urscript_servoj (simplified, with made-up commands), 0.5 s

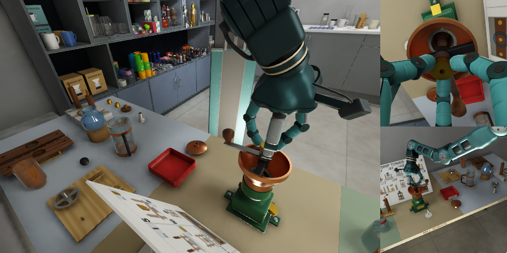R joints 3 45 47 38 -103 77, 591 36 216, 0 -1 -100, 26 -97 1, 21, tips 0 -20 150, 15 9 150, -17 10 150. Torso joints 836. Base. Camera 873 -66 447, -81 -15 -56, -16 99 -3
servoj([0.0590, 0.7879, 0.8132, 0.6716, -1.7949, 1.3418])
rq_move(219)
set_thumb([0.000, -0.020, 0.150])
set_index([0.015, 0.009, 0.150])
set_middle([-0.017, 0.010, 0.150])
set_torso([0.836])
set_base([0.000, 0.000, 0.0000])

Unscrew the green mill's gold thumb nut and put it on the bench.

servoj([0.0673, 0.6647, 1.0543, 0.6979, -1.6434, 1.7140])
rq_move(215)
set_thumb([0.000, -0.021, 0.150])
set_index([0.016, 0.009, 0.150])
set_middle([-0.018, 0.010, 0.150])
set_base([0.000, 0.000, -0.0005])
